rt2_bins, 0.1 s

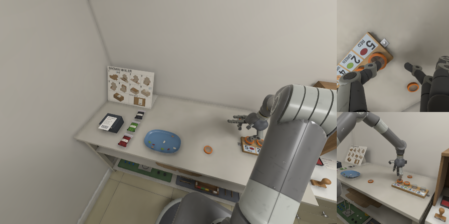R 660 -34 69, 3 5 -100, 52 85 6, 62, tips 0 -43 175, 30 120 161, 0 42 178, -30 125 157. Base. Camera 8 195 764, 60 33 -73, 48 -88 0

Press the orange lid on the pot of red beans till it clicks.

0 128 128 126 128 128 128 150 128 128 128 128 128 128 128 128 128 128 128 128 128 128 128
